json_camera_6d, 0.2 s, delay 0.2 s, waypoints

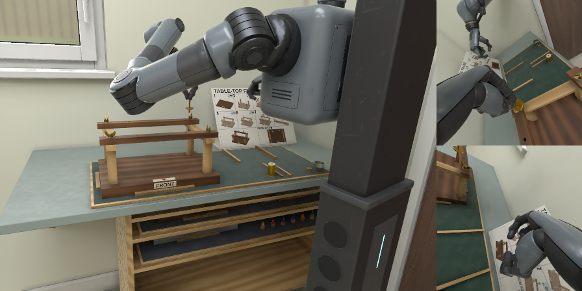R 178 -193 1311, -4 96 29, -94 -13 30, 14, tips 17 26 108, 26 68 109, 6 44 75, -13 40 66. L -108 -178 1095, -4 95 30, -87 11 -48, 0, tips 18 -45 122, 24 -52 124, 6 -48 124, -13 -42 58. Base. Camera 432, 4 -96 -29
{"right": {"position": [0.178, -0.193, 1.311], "rotation": [-0.329, 0.258, -0.908, -0.943, -0.133, 0.304], "gripper": 0.014, "thumb": [0.017, 0.026, 0.108], "index": [0.026, 0.068, 0.109], "middle": [0.006, 0.044, 0.075], "ring": [-0.013, 0.040, 0.066]}, "left": {"position": [-0.108, -0.178, 1.095], "rotation": [0.488, 0.282, -0.826, -0.872, 0.110, -0.477], "gripper": 0.000, "thumb": [0.018, -0.045, 0.122], "index": [0.024, -0.052, 0.124], "middle": [0.006, -0.048, 0.124], "ring": [-0.013, -0.042, 0.058]}, "base": [0.000, 0.000, 0.000]}

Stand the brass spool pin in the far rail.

{"right": {"position": [0.178, -0.193, 1.311], "rotation": [-0.337, 0.261, -0.905, -0.941, -0.133, 0.312], "gripper": 0.014, "thumb": [0.017, 0.025, 0.108], "index": [0.026, 0.068, 0.109], "middle": [0.006, 0.044, 0.075], "ring": [-0.013, 0.041, 0.066]}, "left": {"position": [-0.178, -0.169, 1.100], "rotation": [0.493, 0.280, -0.824, -0.869, 0.113, -0.482], "gripper": 0.000, "thumb": [0.018, -0.047, 0.121], "index": [0.024, -0.051, 0.124], "middle": [0.006, -0.047, 0.123], "ring": [-0.013, -0.042, 0.058]}, "base": [0.000, 0.000, -0.001]}
